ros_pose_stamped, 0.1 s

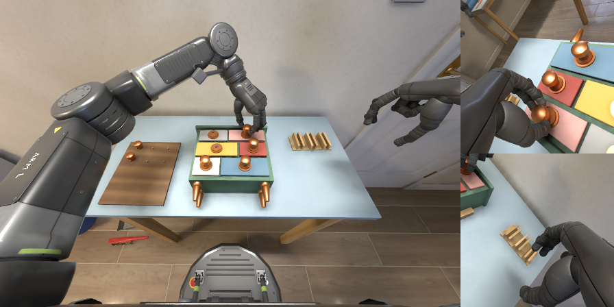R 381 -345 229, 0 0 -100, 94 33 0, 55, tips 15 12 125, 24 81 125, 6 82 125, -10 40 66, -22 39 59. L 487 -53 136, 0 0 -100, 58 82 0, 20, tips 15 -29 124, 24 -64 125, 6 -65 125, -10 -42 56, -22 -41 51. Base. Head 0 46. Camera 134 -2 468, 60 0 -80, 0 -100 0
right_pose: {position: {x: 0.3812, y: -0.3448, z: 0.2293}, orientation: {x: -0.578, y: -0.816, z: 0.002, w: 0.001}}
right_gripper: {position: 0.0545}
right_thumb: {thumb_x: 0.0147, thumb_y: 0.0117, thumb_z: 0.1245}
right_index: {index_x: 0.0238, index_y: 0.0810, index_z: 0.1253}
right_middle: {middle_x: 0.0061, middle_y: 0.0815, middle_z: 0.1254}
right_ring: {ring_x: -0.0100, ring_y: 0.0399, ring_z: 0.0661}
right_little: {little_x: -0.0216, little_y: 0.0387, little_z: 0.0594}
left_pose: {position: {x: 0.4870, y: -0.0534, z: 0.1360}, orientation: {x: 0.303, y: 0.953, z: -0.001, w: 0.001}}
left_gripper: {position: 0.0199}
left_thumb: {thumb_x: 0.0153, thumb_y: -0.0293, thumb_z: 0.1240}
left_index: {index_x: 0.0239, index_y: -0.0638, index_z: 0.1250}
left_middle: {middle_x: 0.0059, middle_y: -0.0645, middle_z: 0.1249}
left_ring: {ring_x: -0.0103, ring_y: -0.0421, ring_z: 0.0563}
left_little: {little_x: -0.0216, little_y: -0.0409, little_z: 0.0513}
base: {forward: 0.0000, left: 0.0000, turn_left: 0.000}
head: {pan: 0.001, tilt: 0.800}

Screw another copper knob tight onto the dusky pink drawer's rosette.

right_pose: {position: {x: 0.3811, y: -0.3449, z: 0.2293}, orientation: {x: -0.578, y: -0.816, z: 0.002, w: 0.001}}
right_gripper: {position: 0.0547}
right_thumb: {thumb_x: 0.0148, thumb_y: 0.0110, thumb_z: 0.1245}
right_index: {index_x: 0.0238, index_y: 0.0808, index_z: 0.1253}
right_middle: {middle_x: 0.0061, middle_y: 0.0816, middle_z: 0.1254}
right_ring: {ring_x: -0.0100, ring_y: 0.0398, ring_z: 0.0661}
right_little: {little_x: -0.0212, little_y: 0.0392, little_z: 0.0591}
left_pose: {position: {x: 0.4861, y: -0.0544, z: 0.1348}, orientation: {x: 0.547, y: 0.837, z: -0.001, w: 0.000}}
left_gripper: {position: 0.0054}
left_thumb: {thumb_x: 0.0156, thumb_y: -0.0482, thumb_z: 0.1180}
left_index: {index_x: 0.0223, index_y: -0.0554, index_z: 0.1229}
left_middle: {middle_x: 0.0057, middle_y: -0.0557, middle_z: 0.1216}
left_ring: {ring_x: -0.0105, ring_y: -0.0419, ring_z: 0.0568}
left_little: {little_x: -0.0210, little_y: -0.0404, little_z: 0.0519}
base: {forward: 0.0000, left: 0.0001, turn_left: 0.000}
